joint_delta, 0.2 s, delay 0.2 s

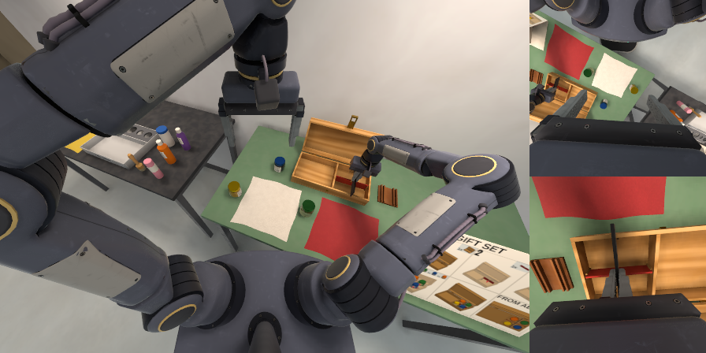R joints 44 50 31 78 -51 59 26, 513 -432 97, 0 0 -100, 38 92 0, 4. L joints -53 17 0 71 -13 108 51, 309 4 540, 0 0 -100, 0 100 0, 110. Torso joints 586. Base. Head 0 55. Camera 45 -2 789, 57 0 -82, 0 -100 0

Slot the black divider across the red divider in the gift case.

R487520496453501514489496 L500500500500500500500500 B500500500
